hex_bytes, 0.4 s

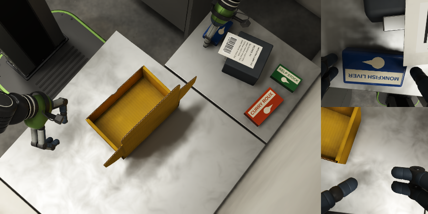R -264 1113 216, 30 90 -30, -38 -17 -91, 45, tips 0 -32 129, 12 31 130, -12 30 131. L 190 1228 576, 0 100 0, -60 0 -80, 113, tips 0 65 145, 12 -64 147, -12 -65 147. Base. Camera 2030, 1 97 25, 100 -1 0

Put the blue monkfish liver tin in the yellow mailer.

800800800800800800A318008008008008008008008008007FB7F88098008008002A68007C680180083B801800833803800800800
